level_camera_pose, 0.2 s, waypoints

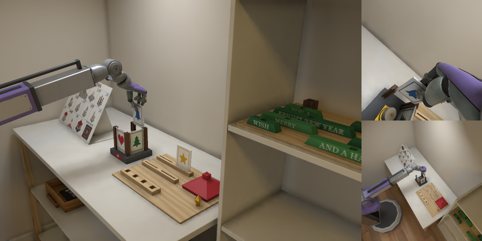R -189 476 1433, 7 100 -4, 76 -3 65, 0, tips 15 41 122, 23 55 121, 6 55 122, -8 28 65, -17 31 57. Base. Camera 1494, 0 35 94, 100 -1 0
R453619608507600496576497565000t500500500i500500500m500500500r500500500l500500500 B500500500

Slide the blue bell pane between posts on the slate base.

R453621608t502517493i499491497m500492496r500500498l501500501
